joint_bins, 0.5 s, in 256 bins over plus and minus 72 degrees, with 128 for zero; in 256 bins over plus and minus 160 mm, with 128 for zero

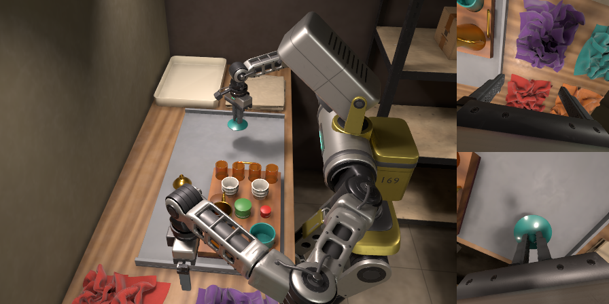R joints 102 83 -111 108 -92 81 -21, 372 -418 130, 0 0 -100, 71 -71 1, 15. L joints 108 67 -97 103 -81 98 -144, 420 340 252, 0 0 -100, 0 100 0, 110. Torso joints 374. Base. Camera 274 881 1063, 8 -76 -65, -99 -10 0

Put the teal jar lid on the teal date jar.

136 113 123 158 129 127 172 19 128 128 128 128 128 128 128 255 127 128 128 128
